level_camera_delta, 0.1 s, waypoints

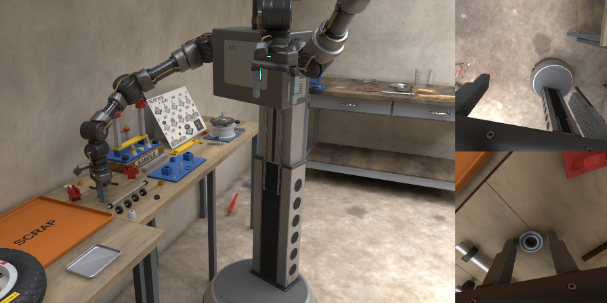R -517 769 1520, 0 100 0, -62 0 79, 43. L 122 246 1072, 0 100 0, -73 0 68, 110. Base. Camera 785, 0 35 94, 100 0 0

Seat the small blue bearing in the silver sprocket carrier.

R500500500500498500500 L500500500 B500500500
